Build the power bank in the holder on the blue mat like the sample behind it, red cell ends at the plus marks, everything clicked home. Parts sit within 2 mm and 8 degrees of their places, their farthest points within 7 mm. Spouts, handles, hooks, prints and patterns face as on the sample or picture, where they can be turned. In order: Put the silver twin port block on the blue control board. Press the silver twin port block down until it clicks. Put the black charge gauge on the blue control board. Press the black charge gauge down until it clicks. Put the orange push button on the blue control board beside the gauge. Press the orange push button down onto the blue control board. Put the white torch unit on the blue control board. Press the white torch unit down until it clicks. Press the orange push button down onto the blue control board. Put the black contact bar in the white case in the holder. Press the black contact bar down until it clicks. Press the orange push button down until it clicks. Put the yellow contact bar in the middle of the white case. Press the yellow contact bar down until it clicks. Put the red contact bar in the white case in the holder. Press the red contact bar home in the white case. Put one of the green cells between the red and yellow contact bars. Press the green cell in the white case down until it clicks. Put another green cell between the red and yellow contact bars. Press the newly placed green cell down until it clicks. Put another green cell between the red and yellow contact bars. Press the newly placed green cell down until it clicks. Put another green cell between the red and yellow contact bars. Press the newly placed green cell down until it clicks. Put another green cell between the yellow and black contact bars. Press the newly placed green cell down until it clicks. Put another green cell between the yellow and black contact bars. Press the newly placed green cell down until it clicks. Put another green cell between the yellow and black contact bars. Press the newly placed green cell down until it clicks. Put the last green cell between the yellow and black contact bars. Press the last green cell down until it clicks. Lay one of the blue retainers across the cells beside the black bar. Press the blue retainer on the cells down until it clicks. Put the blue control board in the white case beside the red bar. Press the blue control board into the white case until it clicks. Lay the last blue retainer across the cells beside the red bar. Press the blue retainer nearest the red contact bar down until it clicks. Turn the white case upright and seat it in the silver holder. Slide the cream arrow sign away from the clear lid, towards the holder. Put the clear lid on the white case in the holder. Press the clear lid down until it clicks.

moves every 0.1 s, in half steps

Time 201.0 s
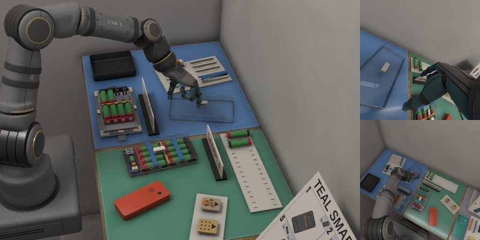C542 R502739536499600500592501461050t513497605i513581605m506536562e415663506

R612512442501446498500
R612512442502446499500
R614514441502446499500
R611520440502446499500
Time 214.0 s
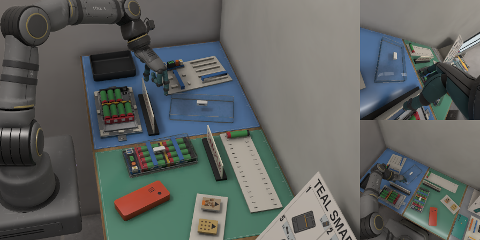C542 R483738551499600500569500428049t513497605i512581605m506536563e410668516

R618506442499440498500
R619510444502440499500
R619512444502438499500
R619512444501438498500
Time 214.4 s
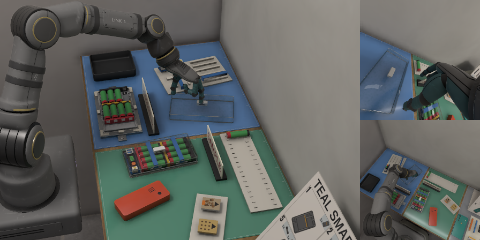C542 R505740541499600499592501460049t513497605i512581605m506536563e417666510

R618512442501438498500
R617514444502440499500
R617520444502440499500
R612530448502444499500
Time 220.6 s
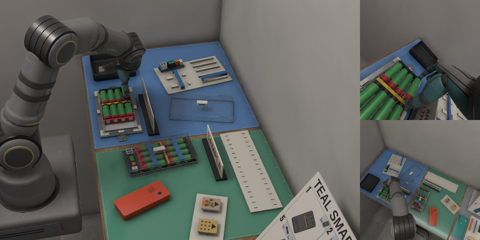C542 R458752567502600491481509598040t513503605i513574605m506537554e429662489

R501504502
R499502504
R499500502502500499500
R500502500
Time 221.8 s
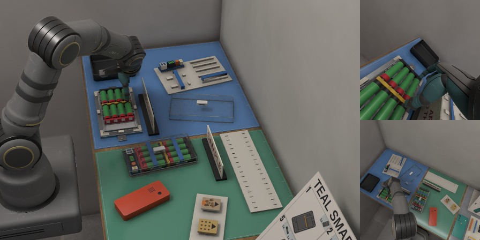C542 R457754568502600492481508598042t513501605i513575605m506537554e431663490

Rt500497500i500506500m500499503
Rt500499500i500504500m500499504
Rm500500505
Rm500500505
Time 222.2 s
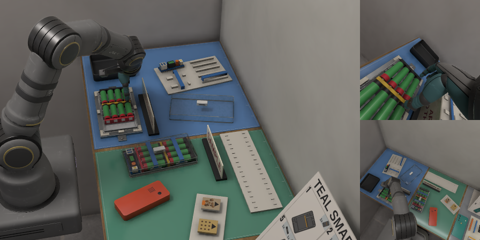C542 R457754568502600492481508598046t513500605i512580605m506536559e431662490

hold
hold
Rm500500501
R501498498502500499500
R503492495509500502500
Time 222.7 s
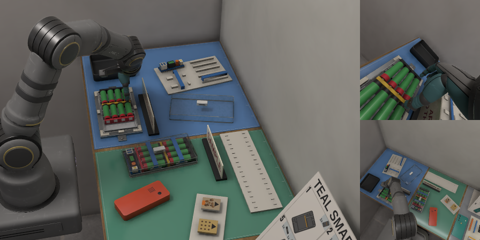C542 R458754568502600493481507598046t513500605i512580605m506536562e431662490

R504486493515498502500
R504488493515498502500
hold
R501498498
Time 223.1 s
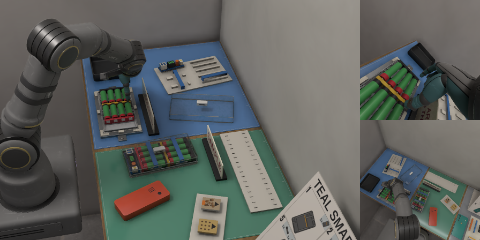C542 R458752567501600501481499598046t513500605i512580605m506536562e431662486

Rt500501500i500496501
Rt500507500i500490501
Rt500510500i500488500
Rt500510500
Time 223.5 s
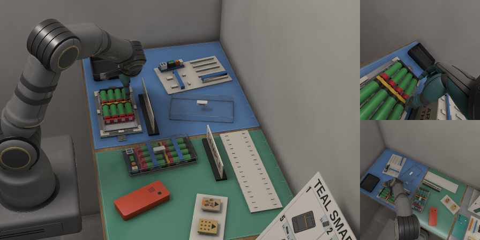C542 R458752567501600501480500598033t513507605i513569606m506536562e431662486

Rt500501500i501500500
Rt500506500i501495500m500500498
Rt500501500i500499500m500500501
Rt500502500
Rt500501500i500498500m500500501
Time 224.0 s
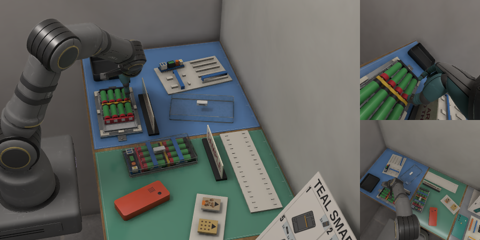C542 R458752567501600501480500598027t513512605i513565605m506536562e431662486

Ri499500500
hold
Ri500501500
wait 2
R499504498
R499510498
R499516498
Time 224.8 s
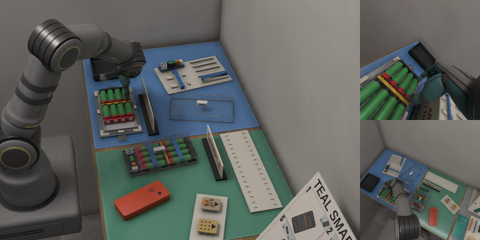C542 R458753567501600501480500598026t513512605i513566606m506536562e432662486

R502520499
R502522499
R502528499
Rt500501499i500501500
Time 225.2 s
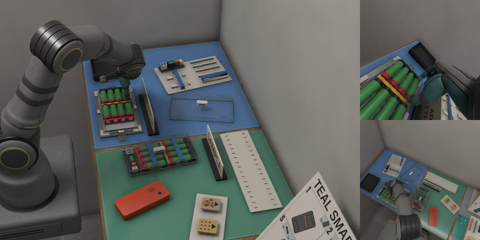C542 R458754567501600502480498598028t513511605i513566605m506536562e433663486

R501528498t500502499
R501528498496500501500
Rt500503500
Ri500501502
R501524498t501504501
R501508498
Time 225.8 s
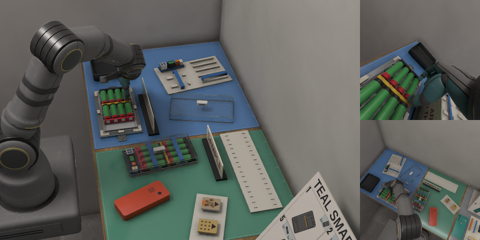C542 R458754567501600502480498598028t512510604i513566605m506536562e433663486

R501490498t501501500i500506501
R502470499t500494500i500512500
R502456499t500485500i500518499
R499464498t500482500i500515499
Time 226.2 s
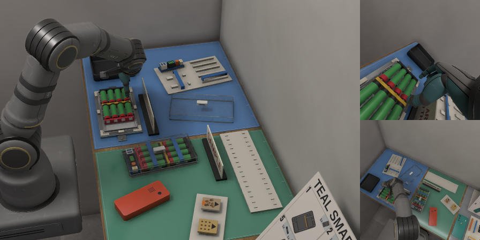C542 R458751567500600501480499598034t513508605i513575606m506536562e430661486

Rt500484499i500511498
hold
hold
R501498498
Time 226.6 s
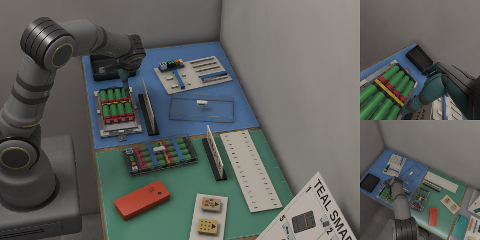C542 R458748567501600500480500598060t513490603i512589604m506536562e428661486

hold
Rt500497499i501504498m499501504
Rt500490496i502511495m498511521
R502500499t500484491i504517490m498539534
Rt499483488i504515489m498566524
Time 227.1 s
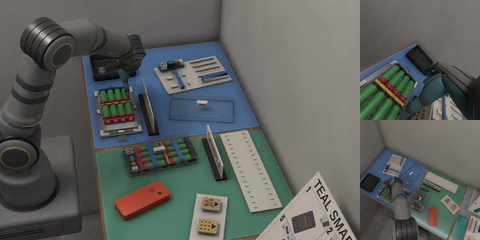C542 R458748567501600500480500598080t513481600i515599599m504548585e428661486

Ri503511491m500563506
Rt499494493
Rt499498497
hold
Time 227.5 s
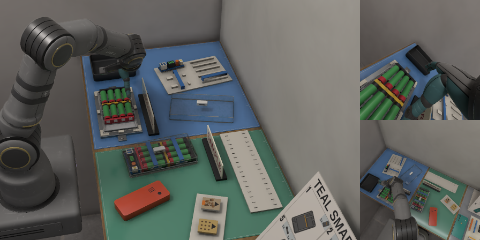C542 R458748567501600500480500598081t512469590i517610590m504610592e428661486

R504498501501502502500t501502502i500496503m500496503
R526486509499512504500t502507506i500490507m500490507
R553474517498526509500t501511509i500487509m500487509
R584468531498544513500t501510507i500488508m500489508
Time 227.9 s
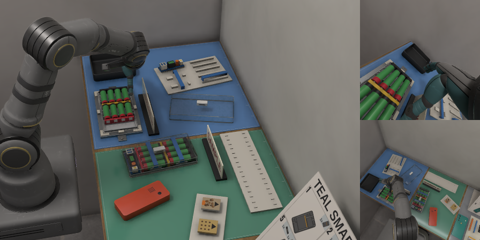C542 R462746568498600500487500599081t513475595i517601597m504602598e430661487

R608470539499556517500i500496503m500495503
R620482546501564518500t500504502i500497502m500497502
R626496546503566518500i501500500m500499500
R626508546505568517500i500493503m500495502
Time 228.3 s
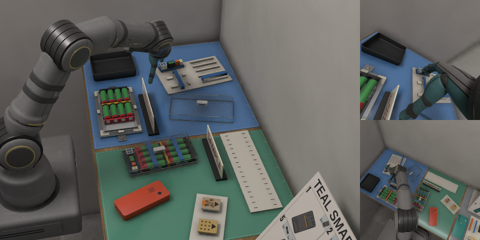C542 R482742576487599502525501597081t513483600i518595601m504596602e438667493

R626514546505568517500t500495498i500499501m500499501
R626518544507568517500t500501501
R626518544511566516500t500510503i500495501m500497500
R626518544513566515500t500503501i500500499m500501500
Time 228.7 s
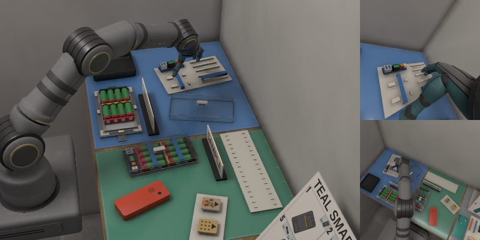C542 R505745585478597514562503578081t513484601i518592602m504593603e446679504

R621520541514564512500i500502499
R591530533511550509500t500497499
R559540522509534503500
R528534510
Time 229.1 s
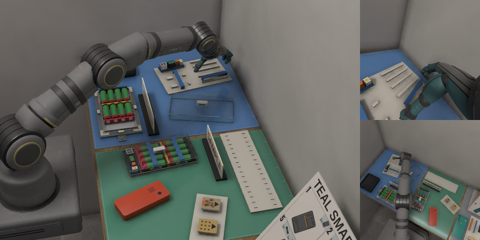C542 R522750592478594527584504554081t513485600i518594601m504595603e451696514

R513522502502508499500
R504508499
R501504498
hold
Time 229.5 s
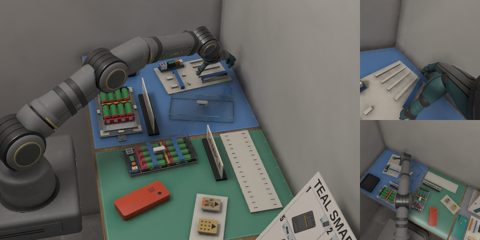C542 R524753593479594528586503551081t513485600i518594601m504595603e452698515

hold
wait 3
R500508500
R498518501499500498500
R498524501
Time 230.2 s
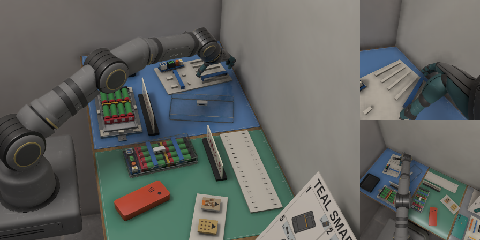C542 R524754593480594528586503551081t513485600i518594601m504595603e452699515

R500520500t500502501i500498501m500496501
R500514500t500504503i500496503m500493502
R499510498i500496503
R499506498t500505502i500495503m500496501
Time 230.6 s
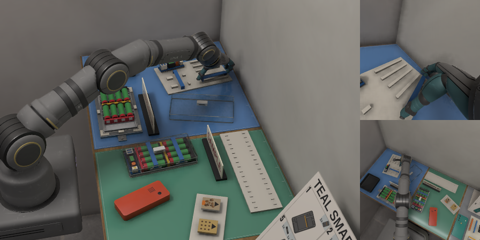C542 R524758593480594528586503551081t513487602i518592603m504589605e452699515

Ri500497501m500500501
Rt500507502i500496501m500499500
Rt500507502i500496501m500498500
Rm500496501
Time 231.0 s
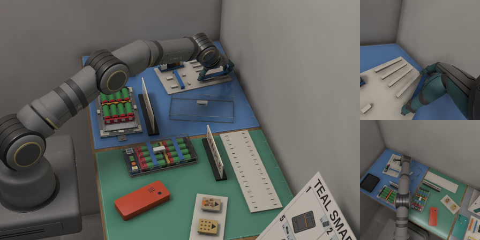C542 R524758593480594528586503551081t513492604i518586605m504590605e452700515

Rt500506502i500496502m500494501
Rt499504501i500498501
R499494498m500495500
R499472498t499505501m500493500
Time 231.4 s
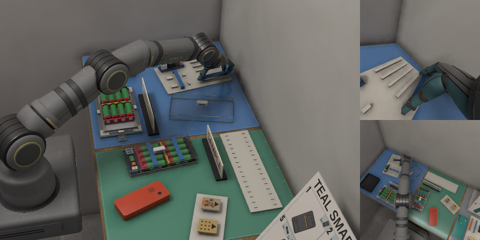C542 R524758593480594528586503551081t513492604i518584606m504589605e452700515

R495446497t499507502i500497501m500492501
R469432486500502500500
R436436475501506498500t500506502i500499500m500495501
R404448464501510498500m500494501
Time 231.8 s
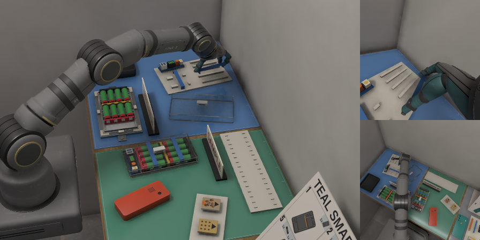C542 R519748591481594528586502550081t513492604i517581607m503589605e448688513

R387458457501512498500t499507502m500493501
R381466452501512498500i500501500
R379470451501512498500
R379472453501512498500
